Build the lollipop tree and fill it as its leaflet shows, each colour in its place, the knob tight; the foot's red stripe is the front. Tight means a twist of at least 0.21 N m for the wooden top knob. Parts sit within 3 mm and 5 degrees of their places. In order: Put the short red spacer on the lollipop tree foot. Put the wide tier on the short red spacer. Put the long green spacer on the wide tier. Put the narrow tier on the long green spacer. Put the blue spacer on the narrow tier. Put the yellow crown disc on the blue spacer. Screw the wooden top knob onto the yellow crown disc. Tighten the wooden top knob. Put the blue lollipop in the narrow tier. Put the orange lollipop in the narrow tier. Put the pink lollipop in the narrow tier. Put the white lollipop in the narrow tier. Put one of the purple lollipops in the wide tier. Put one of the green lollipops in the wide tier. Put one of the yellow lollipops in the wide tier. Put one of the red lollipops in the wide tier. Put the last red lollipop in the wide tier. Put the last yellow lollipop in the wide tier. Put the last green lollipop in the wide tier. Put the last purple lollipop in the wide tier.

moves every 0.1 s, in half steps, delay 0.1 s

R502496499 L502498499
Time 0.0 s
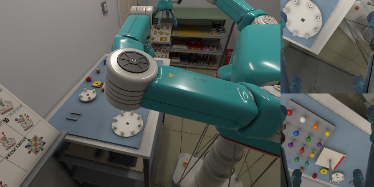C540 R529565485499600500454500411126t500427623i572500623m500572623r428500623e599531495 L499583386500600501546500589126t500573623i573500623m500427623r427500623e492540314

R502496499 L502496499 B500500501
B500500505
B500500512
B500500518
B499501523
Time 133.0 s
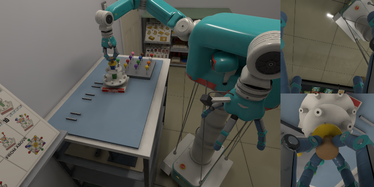C540 R453601457500600500424500565024t500481622i519500622m500519622r482500622e502535509 L555583317500600500430500571126t500573623i573500623m500427623r427500623e621540287

R500494500500608500500t500526483i466500474m500464473r535500474
R500494500500608500500t500521488i472500482m500470480r529500481
R500494500500610500500t500523486i469500479m500467477r531500478
R501494502501608502500t500525483i466500475m500464473r535500474
R501494502501608502500t500528480i463500470m500462468r537500469
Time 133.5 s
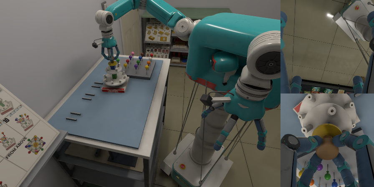C540 R453601457500600499507501600024t500481622i519500622m500518622r482500622e502535509 L555583317500600500430500571126t500573623i573500623m500427623r427500623e621540287

R500494500500608500500r537500470
R501494502500608500500m500462469
R501494502500610500500e499506502
R501494502500610500500
R501494502500608500500
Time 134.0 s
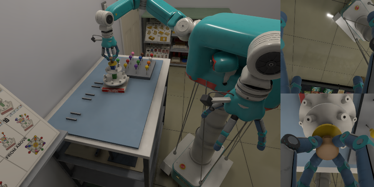C540 R453601456500600499589500546023t500482621i519500621m500518622r482500622e502536509 L555584316500600500430500571126t500573623i573500623m500427623r427500623e621540287

R501494502500608500500
R501494502502608499500
R501494502502608499500t500525483i466500474m500464472r535500473
R501494502500608500500t500520489i472500482m500470481r528500482
R501494502500608500500t500522486i469500478m500467477r531500478
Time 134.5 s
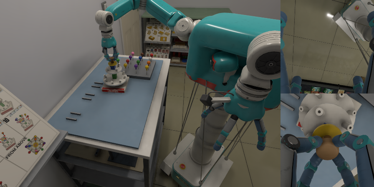C540 R453601456500600500585499448023t500482621i519500621m500518622r482500622e502536509 L555584317500600500430500571126t500573623i573500623m500427623r427500623e621540287

R501494502500608500500t500525483i466500474m500464472r534500474
R501494502500610500500t500528481i463500470m500461468r537500470
R501494502500608500500
R501494502500608500500
R501494502500600500500
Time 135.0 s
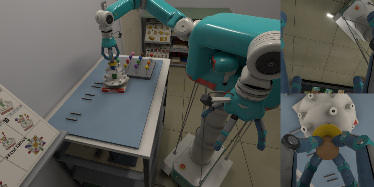C540 R453601457500600499499499400023t500482621i519500621m500518622r482500622e502535509 L555584317500600500430500571126t500573623i573500623m500427623r427500623e621540287

R501494502500562500500
R501494502500522500500
hold
R500494500500500500500
hold
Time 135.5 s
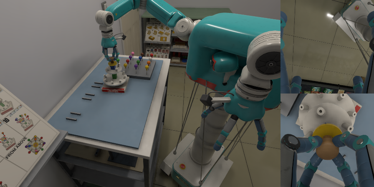C540 R453601457500600499462499408023t500482621i519500621m500518622r482500622e503535509 L555584317500600500430500571126t500573623i573500623m500427623r427500623e621540287

hold
Rt500522487i470500480m500469479r530500480
Rt500508497i488500495m500488495r512500495
R501492502t500499500i501500500m500501500r499500500
Rt500498500i502500500m500502500r498500500
Rt500497499i502500499m500502499r497500499
Rt500497499i503500499m500503499r496500499
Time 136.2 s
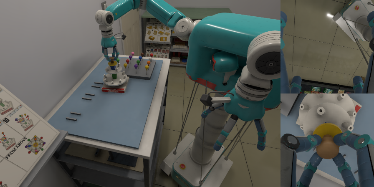C540 R453600457500600499462499408028t500479622i522500623m500521623r480500622e503535509 L555584317500600500430500571126t500573623i573500623m500427623r427500623e621540287

Rt500494500i505500500m500507500r493500500
Rt500495501i505500501r494500501
Ri504500501m500505501r495500501
Rt500498501r497500501
hold
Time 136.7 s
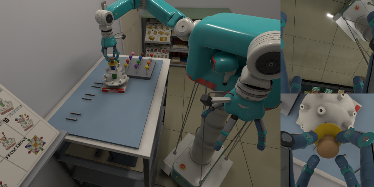C540 R453600457500600499462499408041t500473622i527500623m500527623r473500622e503535509 L555584317500600500430500571126t500573623i573500623m500427623r427500623e621540287

R502498499
R502498499500492500500
R502498501500454500500
R501496502500414500500
R501496502500396500500
R500496500500392500500
